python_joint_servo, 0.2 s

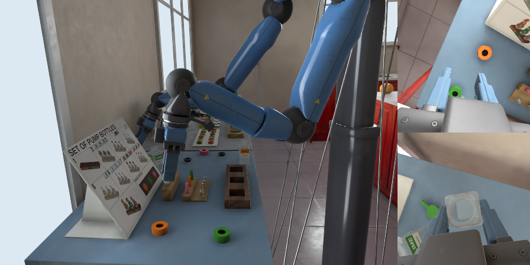R joints 29 30 58 22 -64 -46, 659 -447 107, 52 10 -85, 19 -98 0, 51. L joints 0 15 104 0 -108 0, 554 215 211, 21 0 -98, 0 -100 0, 40. Torso joints 831. Base. Camera 584 927 499, -15 -95 -26, -98 17 -5
right.servo_j([0.503, 0.519, 1.009, 0.390, -1.113, -0.799])
right.gripper.move(0.051)
left.servo_j([0.002, 0.271, 1.818, 0.003, -1.877, 0.001])
left.gripper.move(0.040)
torso.move(0.831)
base.move(0.000, 0.000, 0.000)

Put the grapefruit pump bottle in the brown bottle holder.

right.servo_j([0.493, 0.404, 1.305, 0.348, -1.270, -0.692])
right.gripper.move(0.041)
left.servo_j([0.002, 0.269, 1.820, 0.003, -1.878, 0.001])
